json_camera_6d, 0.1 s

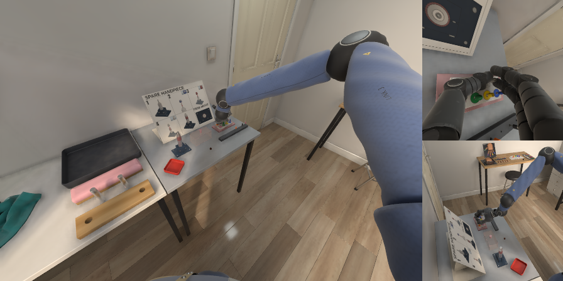R 86 -164 1001, 10 -7 99, 74 -66 -12, 0, tips 0 -10 175, 15 4 175, -15 11 178. Base. Camera 598, 0 -75 -66
{"arm": {"position": [0.086, -0.164, 1.001], "rotation": [-0.665, -0.746, 0.016, 0.739, -0.662, -0.124], "gripper": 0.000, "thumb": [0.000, -0.010, 0.175], "index": [0.015, 0.004, 0.175], "middle": [-0.015, 0.011, 0.178]}, "base": [0.000, 0.000, 0.000]}

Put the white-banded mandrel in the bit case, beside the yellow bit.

{"arm": {"position": [0.086, -0.161, 1.004], "rotation": [-0.665, -0.746, 0.016, 0.739, -0.662, -0.124], "gripper": 0.000, "thumb": [0.000, -0.002, 0.172], "index": [0.015, 0.002, 0.174], "middle": [-0.015, -0.001, 0.173]}, "base": [0.000, 0.000, 0.000]}
